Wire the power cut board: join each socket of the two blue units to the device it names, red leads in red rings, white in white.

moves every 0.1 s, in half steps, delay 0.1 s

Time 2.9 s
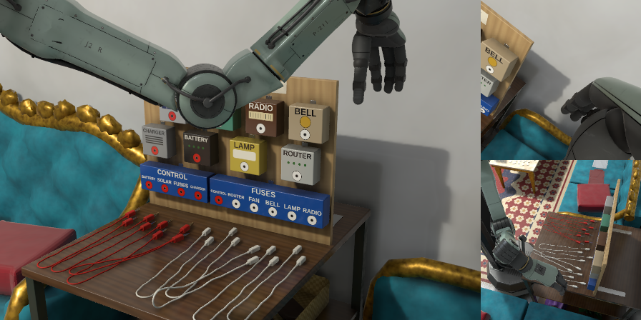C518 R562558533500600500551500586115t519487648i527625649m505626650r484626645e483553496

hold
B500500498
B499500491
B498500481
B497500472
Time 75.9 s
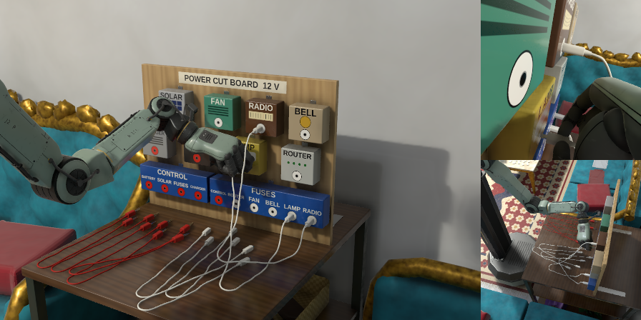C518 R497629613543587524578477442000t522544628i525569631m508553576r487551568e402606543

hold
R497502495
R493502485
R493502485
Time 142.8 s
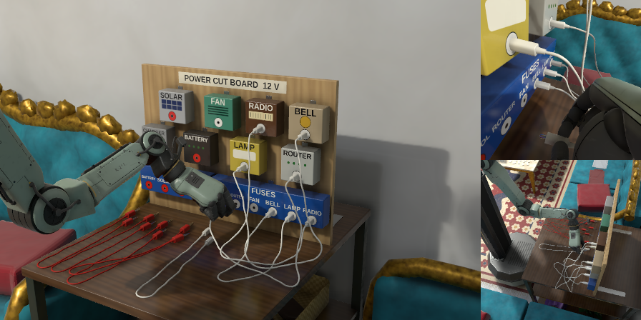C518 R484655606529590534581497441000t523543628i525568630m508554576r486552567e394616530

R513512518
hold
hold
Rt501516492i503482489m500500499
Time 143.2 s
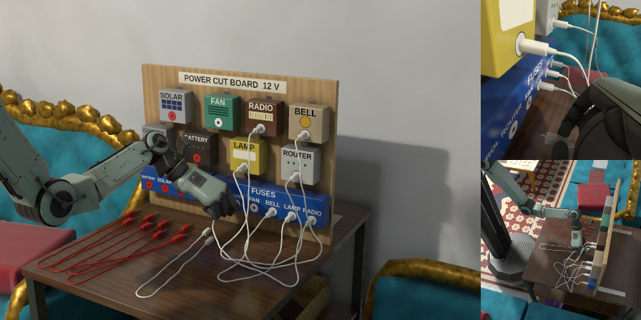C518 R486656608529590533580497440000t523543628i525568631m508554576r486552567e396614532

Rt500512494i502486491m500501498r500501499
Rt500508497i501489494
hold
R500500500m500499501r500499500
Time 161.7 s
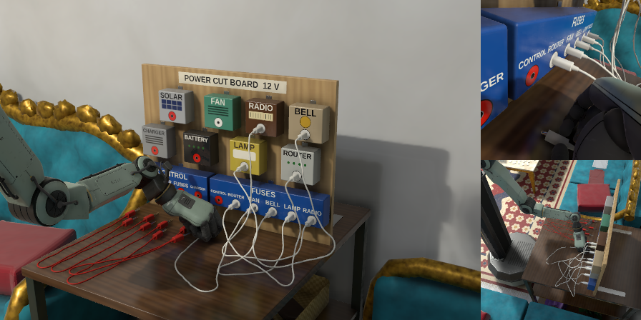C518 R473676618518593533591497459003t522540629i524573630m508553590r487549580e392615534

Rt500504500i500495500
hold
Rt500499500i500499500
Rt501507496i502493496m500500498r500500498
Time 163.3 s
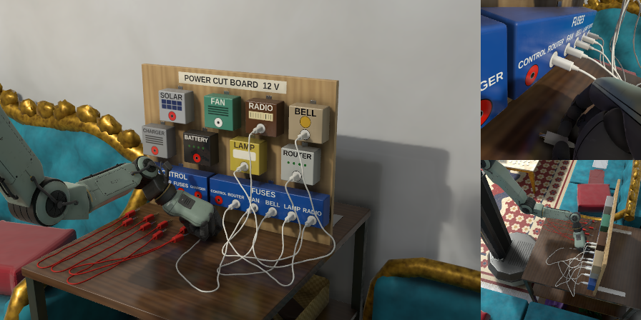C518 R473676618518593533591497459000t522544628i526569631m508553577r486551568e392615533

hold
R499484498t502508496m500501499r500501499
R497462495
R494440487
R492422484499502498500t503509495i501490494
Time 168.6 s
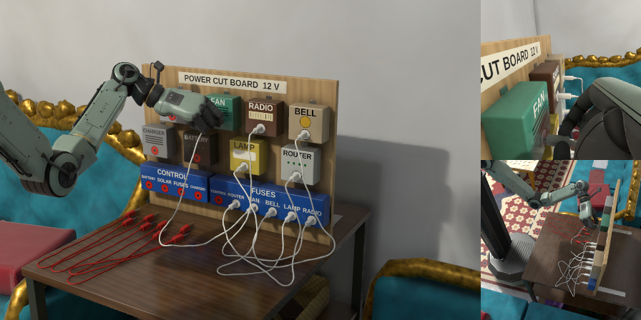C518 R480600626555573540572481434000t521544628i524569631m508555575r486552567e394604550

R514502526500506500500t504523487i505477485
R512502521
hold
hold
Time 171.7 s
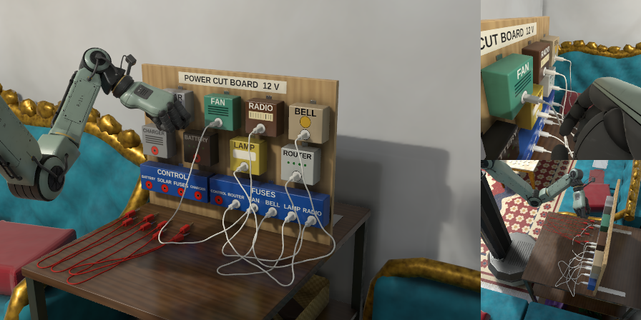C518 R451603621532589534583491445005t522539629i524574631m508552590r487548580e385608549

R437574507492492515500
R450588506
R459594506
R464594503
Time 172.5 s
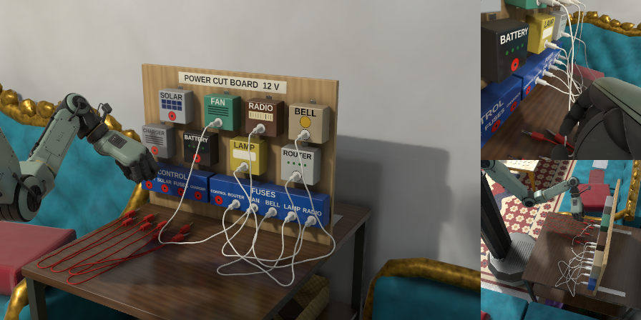C518 R430642623522593530586496449005t522539629i524574631m508552590r487548580e375617536

R496598491
R511592486
R538574473
R565550463
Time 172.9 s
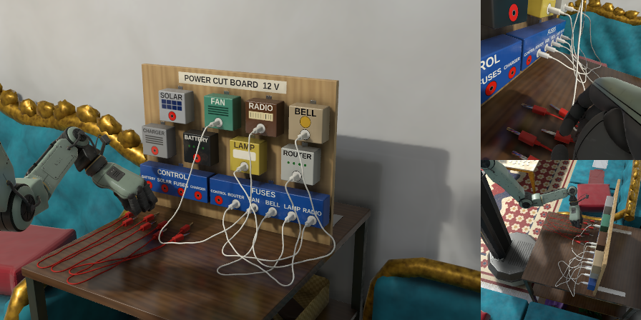C518 R430663621522593530586496449005t522539629i524574631m508552590r487548580e376619530

R583524455
R587506459501500502500
R575498485503494512500
R558494511505488520500
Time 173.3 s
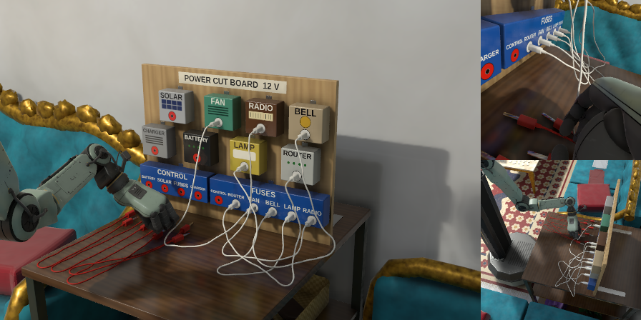C518 R448668613519593531587499450005t522539629i524574631m508552590r487548580e381620526

R534494515502490514500
hold
hold
hold
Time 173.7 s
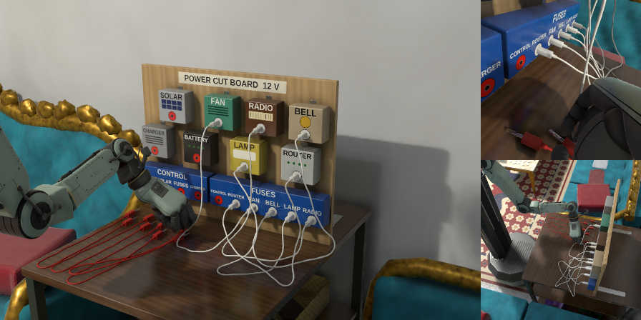C518 R453667615509594533589507455005t522539629i524574631m508552590r487548580e384619527

hold
hold
hold
R500502500
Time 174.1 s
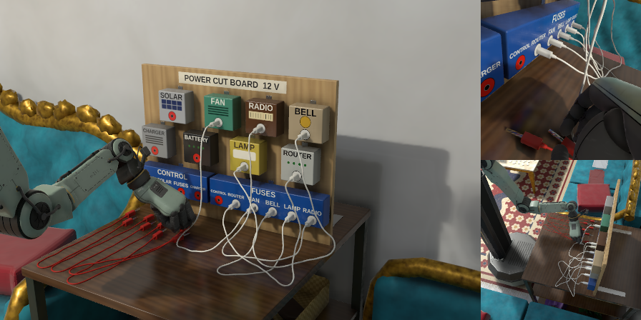C518 R453667615510594533589507455005t522539629i524574631m508552590r487548580e384619527

hold
hold
hold
R511504519
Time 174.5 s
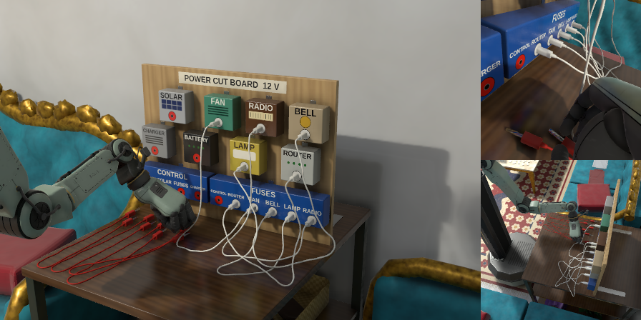C518 R453667615510594533589507455005t522539629i524574631m508552590r487548580e384619527

R519508535
R519514535
R512522525
R506526513
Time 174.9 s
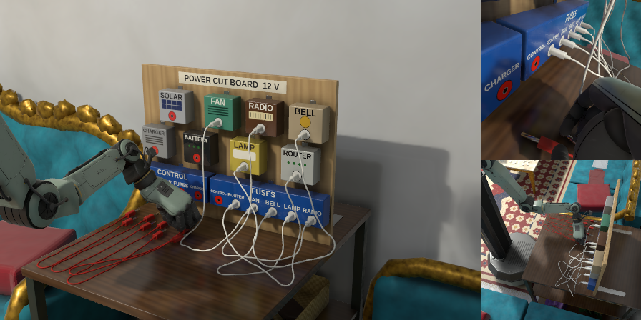C518 R457671622510594533589507455005t522539629i524574631m508552590r487548580e388616534

R503524505
R500520500
R500514500
R500510500
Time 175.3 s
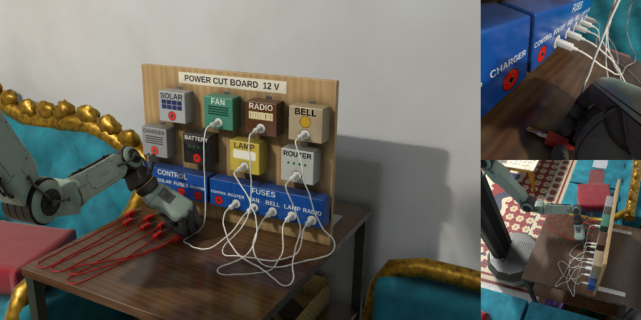C518 R457675623510594533589507455005t522539629i524574631m508552590r487548580e388615535

Ri500499500
R500504500
hold
hold
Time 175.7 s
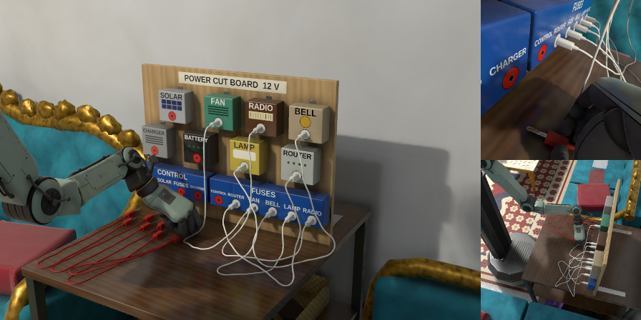C518 R457675623510594533589506455005t522539629i524574631m508552590r487548579e388615535

Rt500501500i500499500
Rt500504500i500495500
Rt500505500
Rt500501500i500495500
Rt501507496i501493496m500500498r500500499
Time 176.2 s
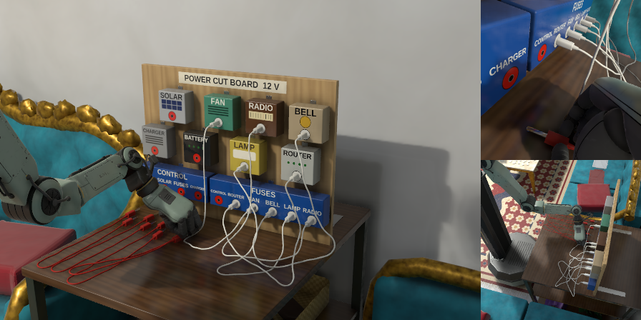C518 R457675623510594533589506455001t522541630i524571631m508552590r487548579e388615535

Rt502515492i503485492m500499496r500500497
Rt503523487i504480487r500500496
Rm500500496
Ri504479487m500500496r500500497
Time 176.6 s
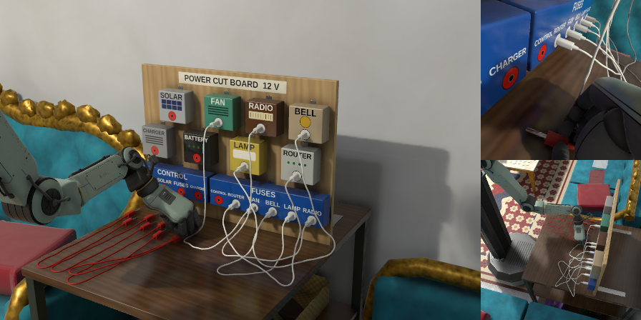C518 R457675623510594533589506455000t522542629i525570631m508552586r486548576e388615535

Rm500500496r500500497
Rm500500496r500500497
Rm500500496r500501497
hold
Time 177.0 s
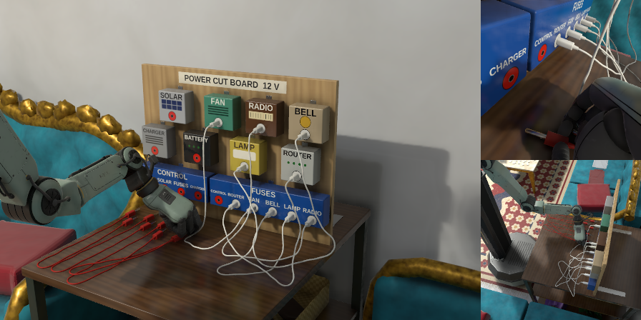C518 R457675623510594533589507455000t522543629i525571631m508552581r487548573e388615535

Rm500500497r500501497
R499502498
R498488496m500501498r500501497
R495468494
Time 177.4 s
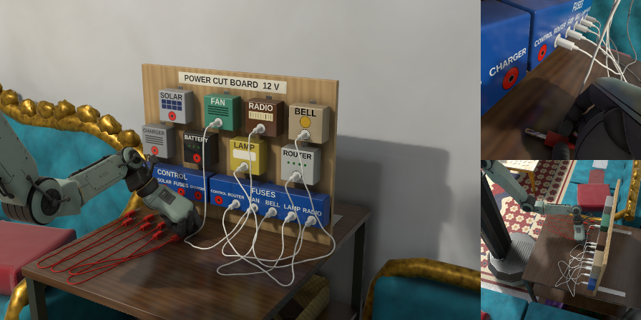C518 R457675622510594533589507455000t522543629i525571632m508552578r486550569e388615535

R488442492t503518490i503482489m500501498r500501498
R479424492t502514493i502485492m500501498r500501498
R466416503499504498500t503516492i503484491r500502499
R454416515498506496500t503518490i503482489r500501500
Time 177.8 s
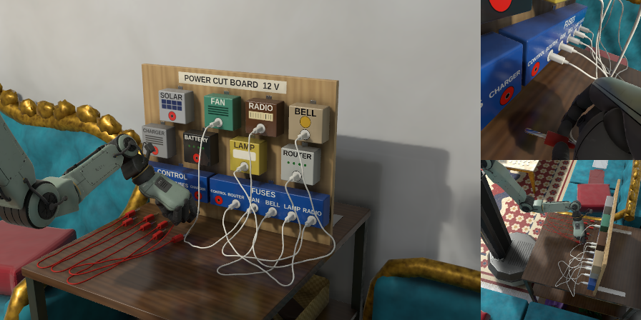C518 R454661621510594534589507454000t521543629i524571632m508554575r486551567e386616534

R446418525497508495500t503520489i502480487
R440420528497508495500t503522487i498479486
R437422530497506495500
R432426529498506496500i503478485
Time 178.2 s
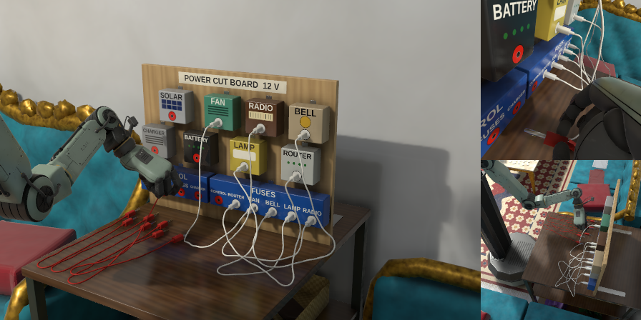C518 R442643626516593532586502449000t520543629i525571632m508554575r486552567e381613541

R432428529498508496500
R433428531497508495500
R437438536497506495500
R444454537498506496500
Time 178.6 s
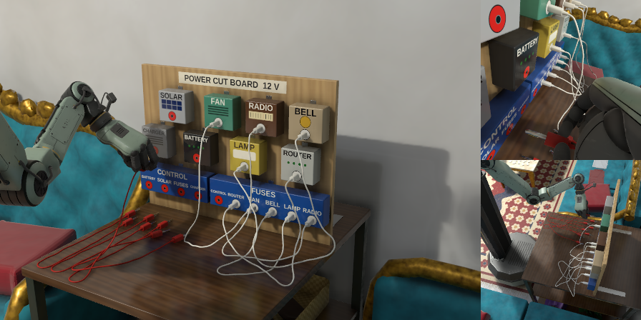C518 R427628632522593530583498445000t520543629i524571632m508554575r486552567e376607551

R474492534
R502526528t504518490i504481488
R509526515
R504508505t505520488i505480486
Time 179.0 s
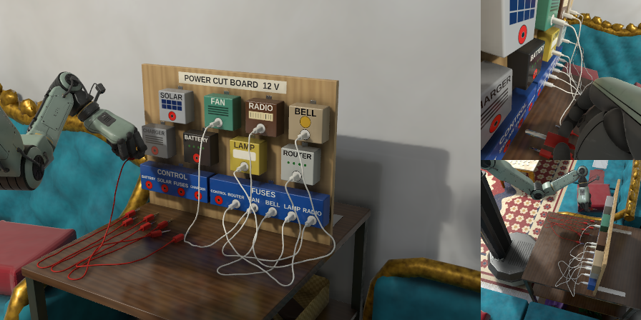C518 R423628639524593528582497443000t520543629i524571632m508554575r486552567e374604556

R500500500t504519489i504480487
Rt503515492i503484490m500501499r500500499
Rt503511494i503488492
Rt503510495i503488493
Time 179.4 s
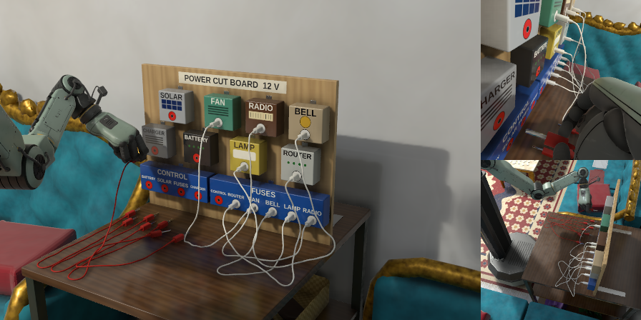C518 R423628639523593529582497443001t520543629i524571632m508554575r486552567e374604555

R506500508m500500501
R514500520r500500501
R518500529498502501500
R519500531
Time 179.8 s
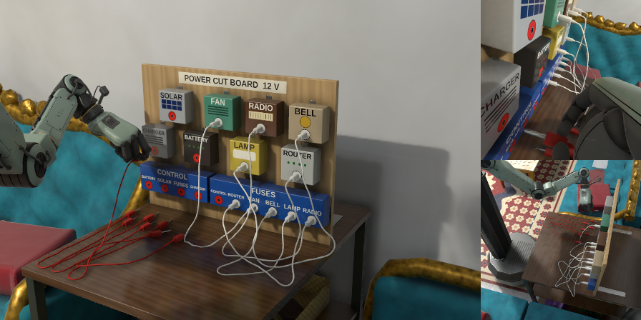C518 R425628642523593529582497443001t521543629i526570632m508555575r486552567e376601559

R516500526
R509500514i501489493
R505498506
R505498506
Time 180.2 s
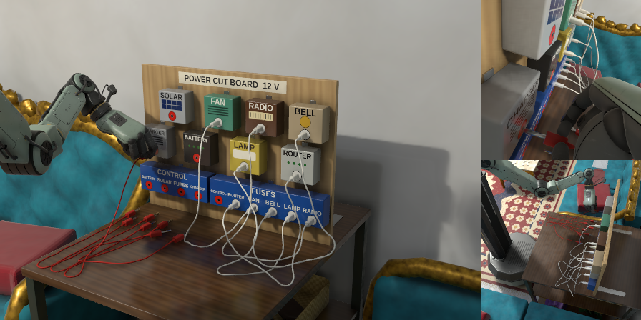C518 R428628647523593528582497442001t521543629i525570632m508555575r486552567e377597562

R506500508
R505500511
R504498509
hold
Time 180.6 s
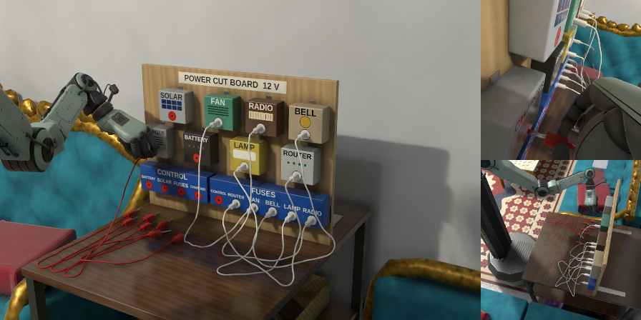C518 R429628649523593528582497442001t521542629i525570632m508555575r486552567e378595564

hold
hold
hold
R502500504510498493500t501511494i501488493
R503500507520496486500t501512494
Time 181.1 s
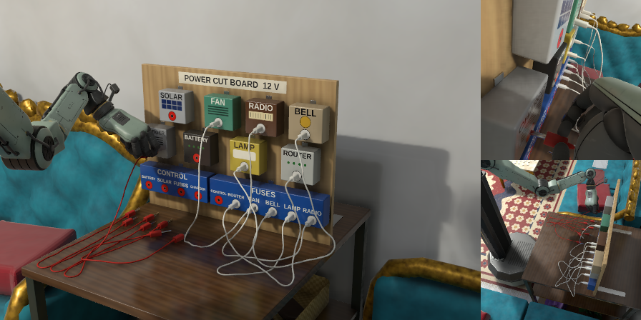C518 R430628649524593529582497442001t521542629i525570632m508555575r486552567e377597563

R504500509524496485500
R503500512526496486500t503513493i503486491
R505500515526496484500t504516492i504484490
R506502517522496485500t504518490i504482488
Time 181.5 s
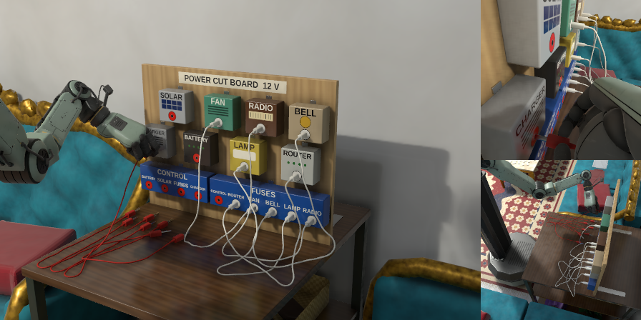C518 R431628652533583546583498444001t520542629i524570632m508555575r486552567e375604556

R509502520514500491500t504520489i501480487
R512504525505504497500t506521488i497480487
R514506529502506499500t507524486i502476484
R514506529500506500500
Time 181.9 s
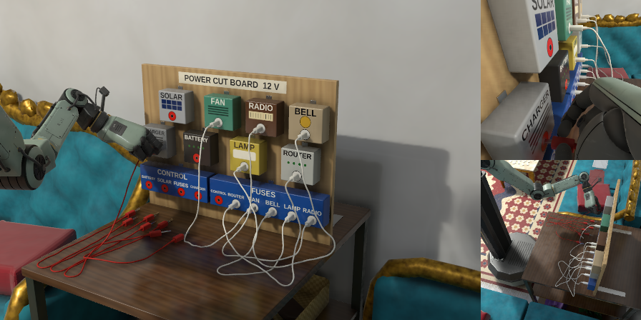C518 R433627655538577552582498443001t518543628i524571632m508555575r486552567e375602557

R511506524i505475483
hold
Ri504478486
Ri502485493
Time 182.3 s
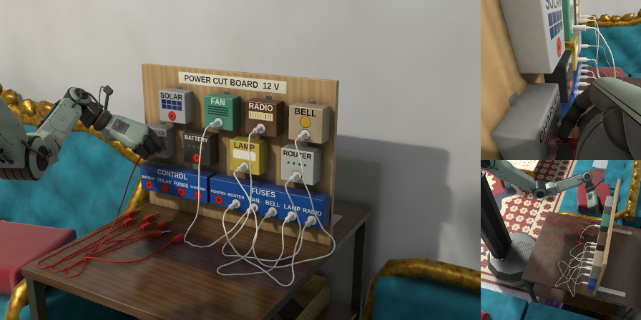C518 R433627658539576552581498441000t516547627i527558623m508555575r486552567e375600560

Rt510521488i502490496
hold
R506508499t510521488i502489495
R508506498t509515491i501495498m500500502r500499502
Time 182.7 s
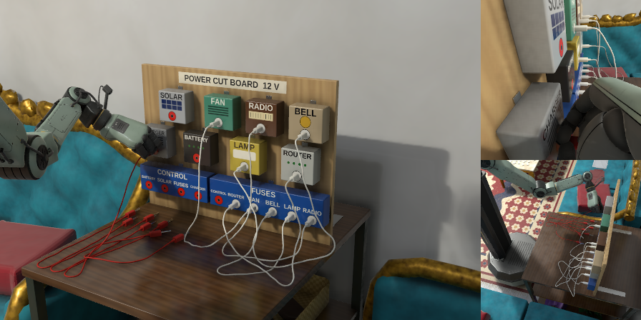C518 R433627658539576552581498441000t515547627i527557624m508555575r486552567e375600560

R508504498t506502498i498508503m500498508r500499506
R508504498t504491502i497518506m500498512r500496509
R507504497500500500500t504490502i497518506m500499506r500499508
R501506488502498499500t504491502i497515505m500500503r500499508
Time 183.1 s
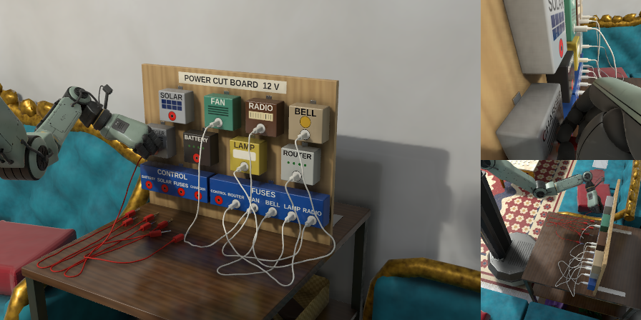C518 R434626658539576551581498441000t519543628i525565626m508552585r487549575e376600559

R493510479505498496500i498510503m500500503r500500504
R484506475506498495500i499503501m499499504r500499503
R483508473506496493500i500499500m499500504r500499502
R485506474506496493500
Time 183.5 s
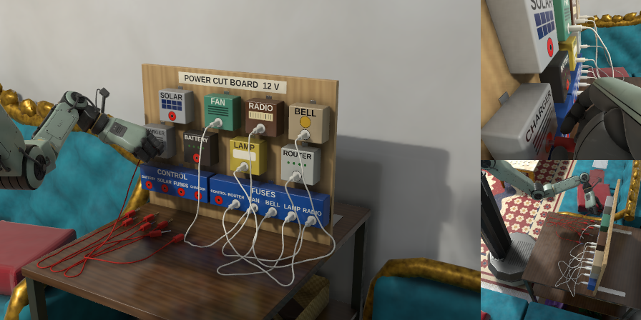C518 R432628654541573555582497443009t522537629i523578631m508552588r487548580e374607552

R486506475506498495500r500500499
R491504485505498496500
hold
hold
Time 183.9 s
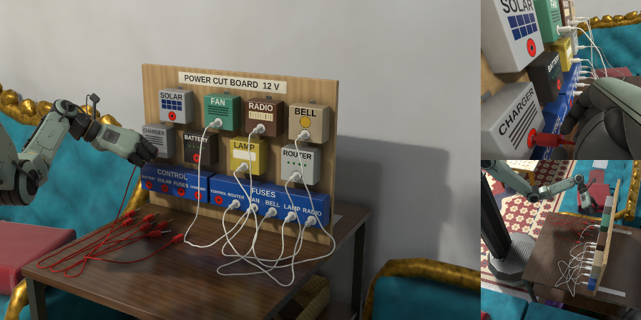C518 R430629650542569558583496444009t522536629i523577631m507552589r487548580e372610547

R500500500
Ri500498500
Rt501504500i501495500
Ri501495500
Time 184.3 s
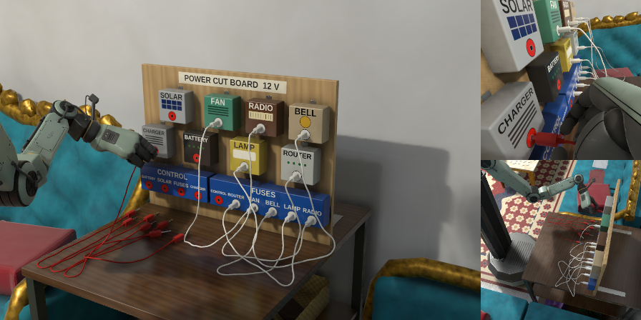C518 R429628650542570558583496444007t522537629i524575631m507552589r487548580e372610547

Rt500504500i500495500
Ri500495500
Ri501495500
Rt500503500i500497500
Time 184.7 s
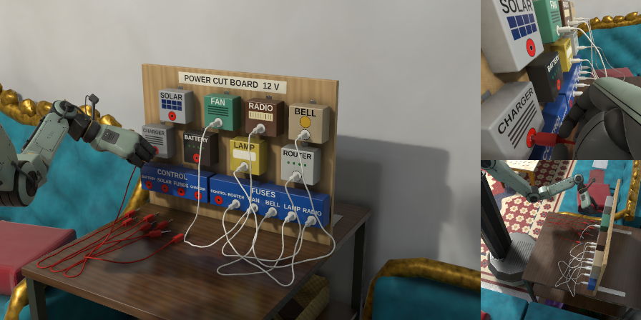C518 R430629650542570558583496444001t522541629i524569631m507552589r487548580e372610547

Rt500504500i500500499
Rt500504500
Rt501507496i502491495m500500499r500500499
Rt502515491i503482490m501500496r500500497
Rt504522485i506475484r500500496
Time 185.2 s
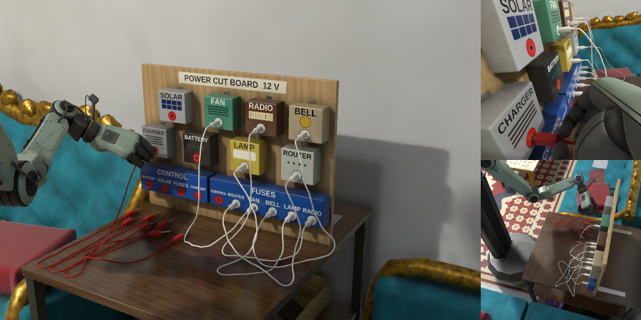C518 R429629650542570558583496444000t522543629i525570631m508552589r487548579e372610547

Ri504476484m500500496
Rt504525484i503475484m500500496r500500497
Rm500500496r500500497
Rm500500496r500500497
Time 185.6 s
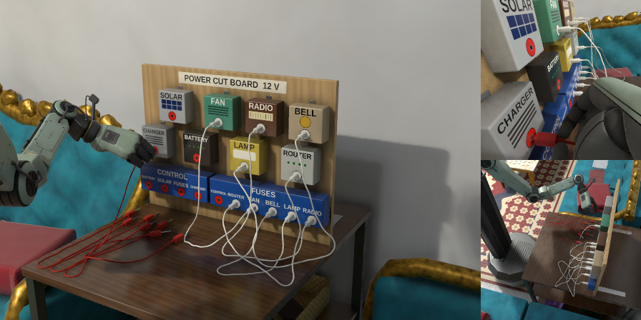C518 R430629650542570558583496444000t522543630i524568632m508552583r487548575e372610547

Rm500500496r500501497
Rm500500496r500501497
hold
R502498504m500501497r500501497
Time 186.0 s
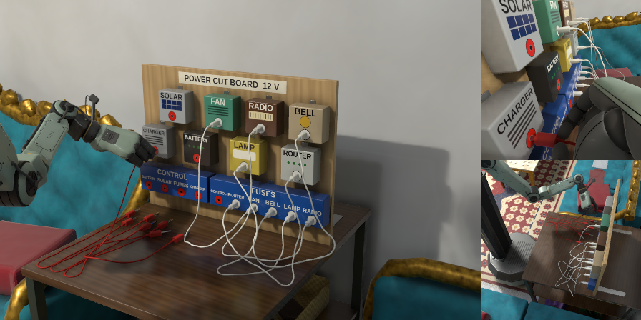C518 R430629650542570558583496444000t522543630i524568632m508553578r487549571e372610547

R504496509
R506496513
R504496514m500501499r500502499
hold
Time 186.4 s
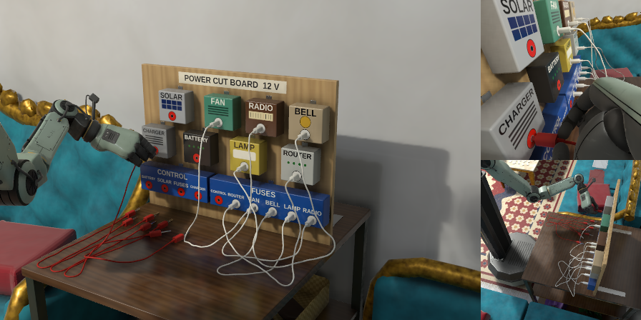C518 R430628650542570558583496444000t521543630i524568633m508554576r486550568e372610548

hold
R503494512
R505492515
R506492517
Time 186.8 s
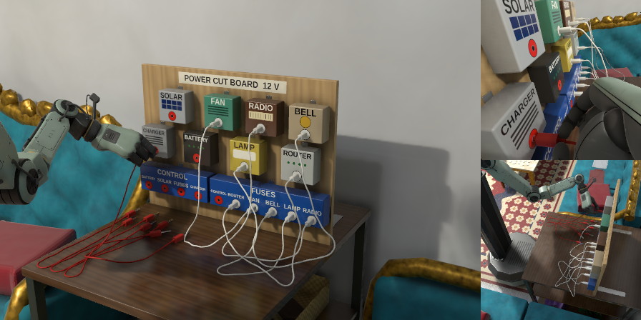C518 R430628650542570558583496444000t521543630i524569633m508554575r486552568e373609548

hold
hold
R507494519
R508496523
